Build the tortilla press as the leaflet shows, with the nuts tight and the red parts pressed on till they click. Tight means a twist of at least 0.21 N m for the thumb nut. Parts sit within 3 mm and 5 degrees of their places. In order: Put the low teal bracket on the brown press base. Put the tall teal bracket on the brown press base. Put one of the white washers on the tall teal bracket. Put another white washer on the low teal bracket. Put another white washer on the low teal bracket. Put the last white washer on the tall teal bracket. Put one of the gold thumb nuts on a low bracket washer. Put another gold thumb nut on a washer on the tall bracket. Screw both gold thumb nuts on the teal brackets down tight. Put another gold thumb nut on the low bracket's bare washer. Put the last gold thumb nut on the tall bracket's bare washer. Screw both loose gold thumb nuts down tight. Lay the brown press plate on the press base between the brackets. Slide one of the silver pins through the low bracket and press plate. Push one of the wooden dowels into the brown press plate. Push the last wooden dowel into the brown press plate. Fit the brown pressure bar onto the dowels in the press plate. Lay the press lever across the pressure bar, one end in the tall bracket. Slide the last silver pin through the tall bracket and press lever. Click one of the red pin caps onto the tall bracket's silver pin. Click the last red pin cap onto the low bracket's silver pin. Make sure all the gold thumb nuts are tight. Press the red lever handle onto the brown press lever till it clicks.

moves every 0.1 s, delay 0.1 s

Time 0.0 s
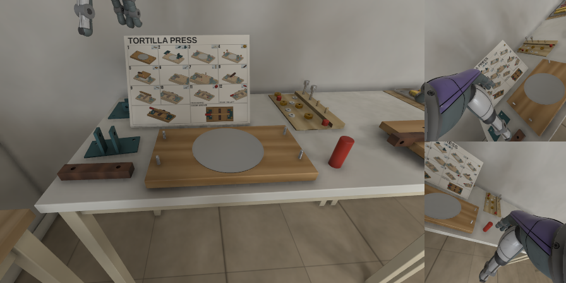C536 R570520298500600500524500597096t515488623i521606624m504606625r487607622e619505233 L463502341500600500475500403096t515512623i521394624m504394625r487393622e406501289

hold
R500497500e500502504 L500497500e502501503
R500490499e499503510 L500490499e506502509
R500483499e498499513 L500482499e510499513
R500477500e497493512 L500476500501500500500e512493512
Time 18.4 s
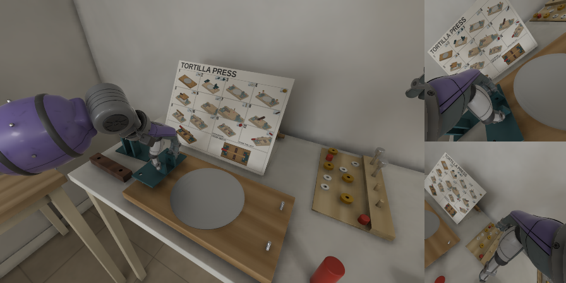C536 R572521303500600500525500597096t515488623i521606624m504606625r487607622e617517248 L471583351494600502450499413040t515481624i524427625m506426625r489457555e399545288

L500502501
L500503500
L500502499
hold
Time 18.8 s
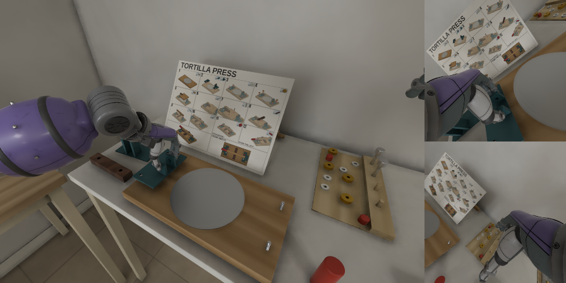C536 R572521303500600500525500597096t515488623i521606624m504606625r487607622e617517248 L471585351494600502450499413040t515481624i524427625m506426625r489457555e399546288

hold
hold
L500504500
L500509500
L500511500t504463487e499500499
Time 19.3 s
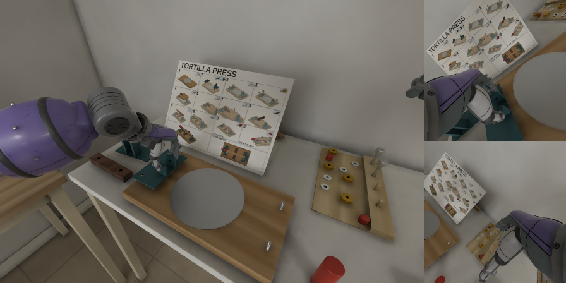C536 R572521303500600500525500597096t515488623i521606624m504606625r487607622e617517248 L471586351494600502451499413040t515481624i524427625m506426625r489457555e399546288

L500509500
L500506500
L500504500
hold
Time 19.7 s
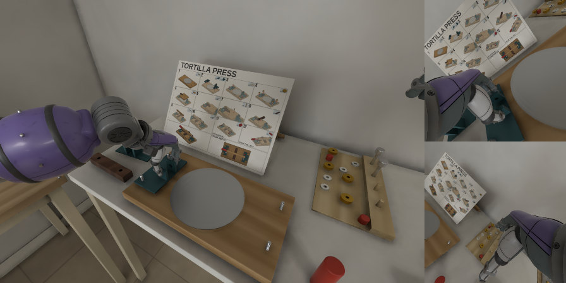C536 R572521303500600500525500597096t515488623i521606624m504606625r487607622e617517248 L470590351494600502451499413040t516481624i524427625m506426625r489457555e398547287

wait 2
Lt502480496i499510498m500510497
Lt500501500i500501500m500501500
Li500499500m500499500
Lt500501500i500498500m500498500
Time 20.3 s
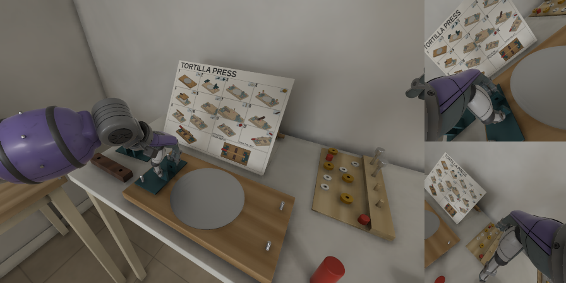C536 R572521303500600500525500597096t515488623i521606624m504606625r487607622e617517248 L470590351494600502451499413042t516483625i524426625m506426625r489457555e399547287

Lt500500499i500497500m500497500
Lt500501500i500497500m500497500
Lt500508500i500492500m500492500r500501504
Lt499508500i500492500m500492500r500501505
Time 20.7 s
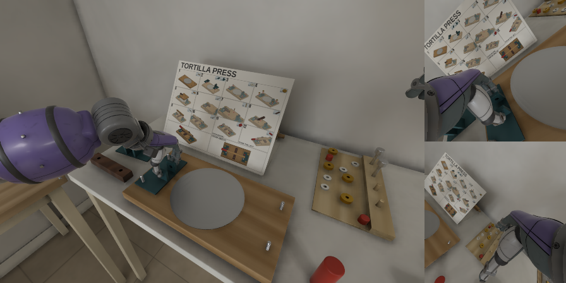C536 R572521303500600500525500597096t515488623i521606624m504606625r487607622e617517248 L470590351494600502451499413048t516485624i524423625m506422625r489457555e399547287

Lt499505500i500495500m500495500r500500506
Li500498500r501501506
hold
Lr501502504
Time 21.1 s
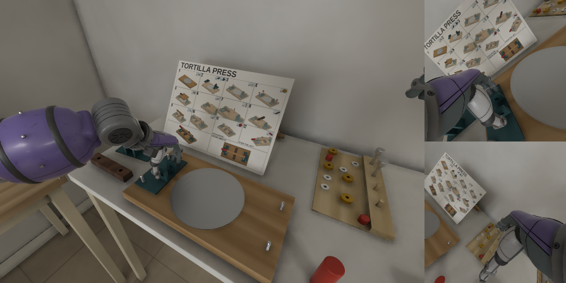C536 R572521303500600500525500597096t515488623i521606624m504606625r487607622e617517248 L470590351494600502451499413061t515491624i524416625m506416625r490459563e399547287

L500497500r500501502
L500492500
L500487500
L500486500
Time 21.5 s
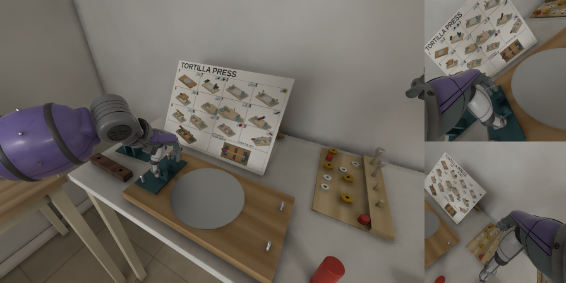C536 R572521303500600500525500597096t515488623i521606624m504606625r487607622e617517248 L471588351494600502450499413061t515491624i524416626m506416625r490460566e399546288

L500489500
hold
L500499500
hold
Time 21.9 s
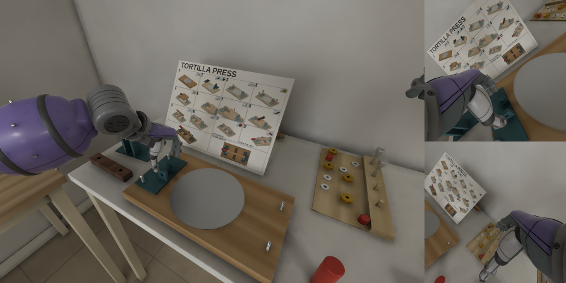C536 R572521303500600500525500597096t515488623i521606624m504606625r487607622e617517248 L471584351494600502450499413061t515491624i524416626m506416625r490460566e399545288

hold
L491494508500491499500t500502500i500497500m500497500
L481486517500481499500
L472478524500473499500t500502500
L467472529500468499500
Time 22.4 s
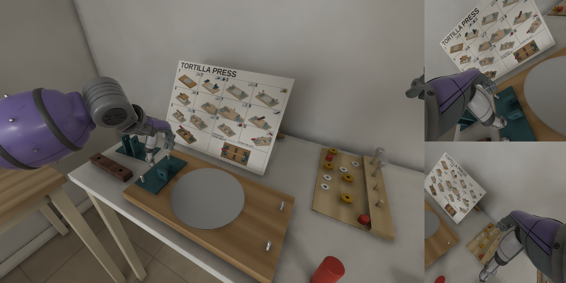C536 R572521303500600500525500597096t515488623i521606624m504606625r487607622e617517248 L465580356495600501468499405064t515493624i524413626m506413625r490460566e399544288

L465473531500465499500
L464477532500464499500e514492515
L464484532500464499500e515492515
L464491531501464500500
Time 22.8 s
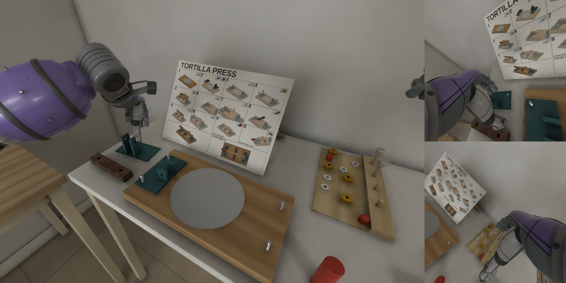C536 R572521303500600500525500597096t515488623i521606624m504606625r487607622e617517248 L447568371498600498527498404065t515493624i524413626m506413625r490460566e405540295

L467500528501464500500
L471508526501463500500
L476519522502463500500
L482528516502464500500
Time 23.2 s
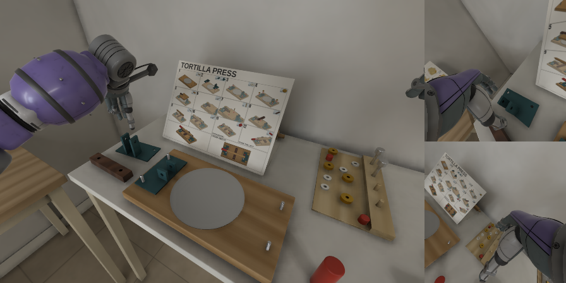C536 R572521303500600500525500597096t515488623i521606624m504606625r487607622e617517248 L436570381500600498569499427065t515493624i524413626m506413625r490460566e412540301

L489532509501470501500
L495532505501477501500
L499520502501488501500
L500507500
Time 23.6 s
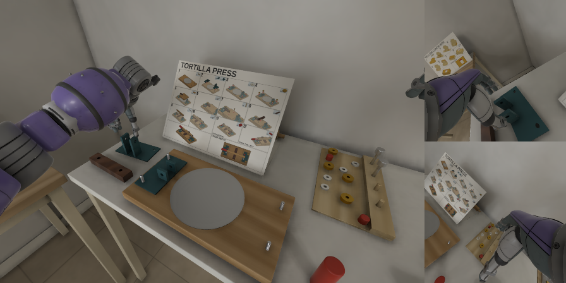C536 R572521303500600500525500597096t515488623i521606624m504606625r487607622e617517248 L431583385501600500592499460065t515493624i524413626m506413625r490460566e423544306

hold
L500500500500500500500
hold
L501500500
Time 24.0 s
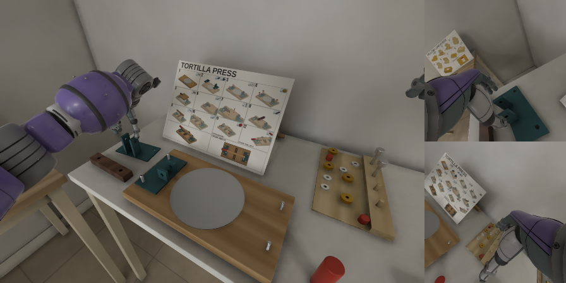C536 R572521303500600500525500597096t515488623i521606624m504606625r487607622e617517248 L431583385500600500592500461065t515493624i524413626m506413625r490460566e424545306

L501501500e499497500
L501508500
L501514500
L502518500
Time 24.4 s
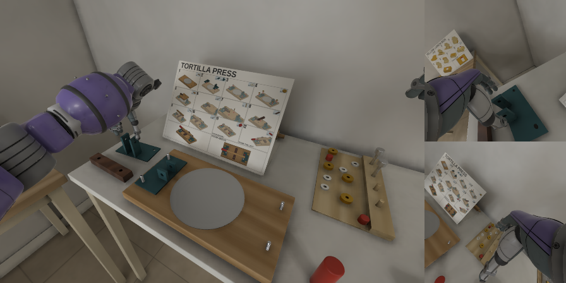C536 R572521303500600500525500597096t515488623i521606624m504606625r487607622e617517248 L432586385500600500592500461065t515493624i524413626m506413625r490460566e424545306

L502516501
L502514500
L501512500
L500509500
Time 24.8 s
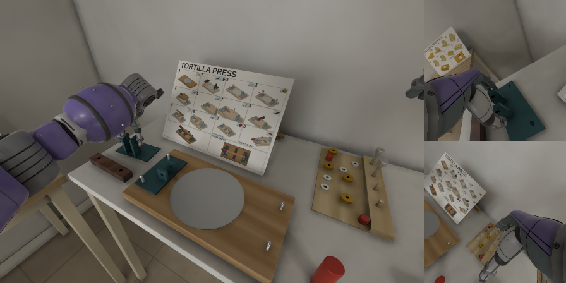C536 R572521303500600500525500597096t515488623i521606624m504606625r487607622e617517248 L432592385500600500592500461065t515493624i524413626m506413625r490460566e425548306

L500507500
L500504500
hold
hold
